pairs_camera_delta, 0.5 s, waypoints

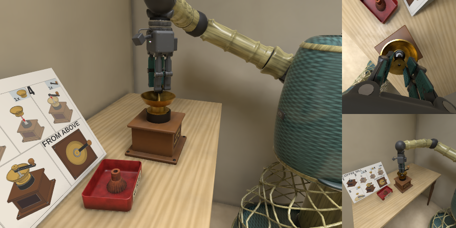R -36 -96 637, -3 92 38, -42 -36 83, 36. Camera 388, 3 -92 -39

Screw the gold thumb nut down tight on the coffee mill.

position x=+0 y=+0 z=+1 rotation rx=-0.2 ry=+12.5 rz=+5.4 grip=-17
